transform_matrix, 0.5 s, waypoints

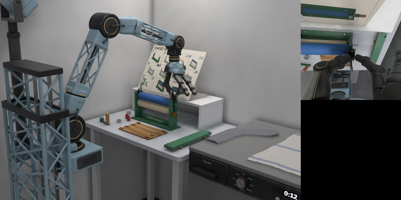R 699 -95 206, -9 -7 -99, 1 -100 7, 12, tips 0 -13 170, 30 123 158, 0 22 178, -30 123 158. Camera -939 -1503 754, 69 67 -26, 70 -72 0
matrix: 0.996 0.006 -0.091 0.699 -0.001 -0.997 -0.074 -0.095 -0.092 0.074 -0.993 0.206; gripper: 0.012; thumb: 0.000 -0.013 0.170; index: 0.030 0.123 0.158; middle: 0.000 0.022 0.178; ring: -0.030 0.123 0.158

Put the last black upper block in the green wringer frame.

matrix: 0.995 0.005 -0.100 0.699 -0.003 -0.997 -0.082 -0.098 -0.100 0.082 -0.992 0.192; gripper: 0.038; thumb: 0.000 -0.040 0.181; index: 0.030 0.124 0.157; middle: 0.000 0.021 0.178; ring: -0.030 0.125 0.157
